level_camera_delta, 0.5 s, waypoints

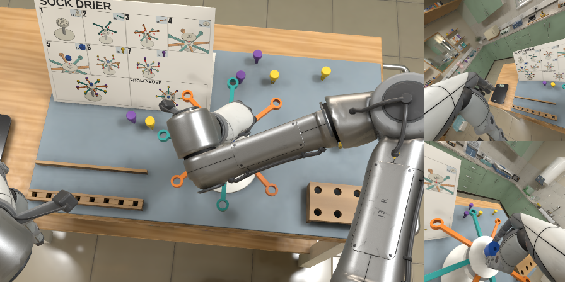R 42 956 378, -1 100 0, 77 1 63, 17, tips 15 27 134, 16 71 135, 7 48 68, -11 46 60. L -282 682 157, 0 100 0, 64 0 -77, 104, tips 9 10 133, 25 -112 135, 6 -113 135, -11 -113 131. Base. Camera 1165, 0 94 35, 100 -1 0

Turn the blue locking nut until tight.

R501500501500500499508t499494500i500507500m500500502r500500502 L500500500500500500500 B500500500
